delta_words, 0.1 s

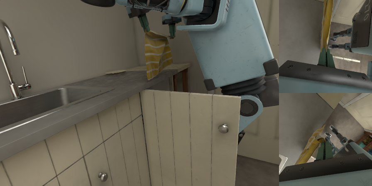R 223 -80 988, 2 100 -1, 96 -1 28, 3. L 48 -106 768, 27 90 33, 78 0 -63, 2. Base. Camera 1064, -3 26 96, 99 12 0

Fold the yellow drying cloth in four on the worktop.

R right 3 down 8 away 2 cw 8 tipright 2 close 3 L left 1 down 7 near 3 tipnear 1 tipright 1 open 2 B500500500
